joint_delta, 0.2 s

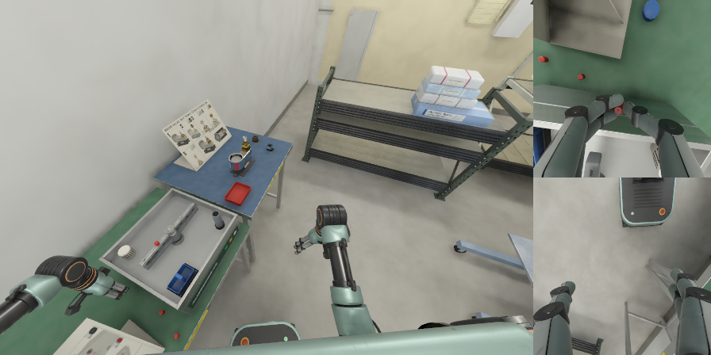R joints -3 -6 109 -6 -106 -92, 396 -213 954, 0 0 -100, 0 100 0, 126, tips 0 -75 146, 12 74 147, -12 74 147. L joints -29 62 98 58 -66 -103, 305 510 921, 0 0 -100, 36 93 0, 2, tips 0 9 145, 12 -6 145, -12 -14 146. Torso joints 900. Base. Camera 131 -3 1661, 67 -5 -74, -7 -100 0

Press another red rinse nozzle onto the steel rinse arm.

R500501501501500500500 L511562529554468610498t500492496i500502499m500510496 B500500500
